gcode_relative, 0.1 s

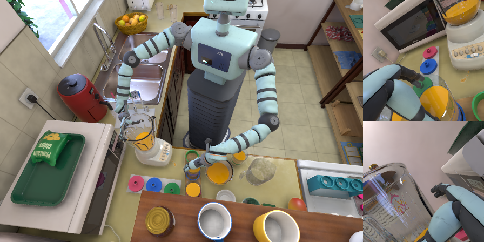R 588 -192 1142, -3 100 4, 99 2 14, 81, tips 13 -31 89, 18 110 90, 3 110 91. L 578 156 1065, -12 -16 -98, -83 56 1, 81, tips 11 10 103, 18 -86 105, 4 -80 106. Base. Camera 857 306 2026, -43 -30 -85, -51 86 -5

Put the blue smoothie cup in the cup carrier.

T2 G91 G1 X1.2 Y-0.6 Z-3.0 A0.0 B0.0 C0.0 S65.3
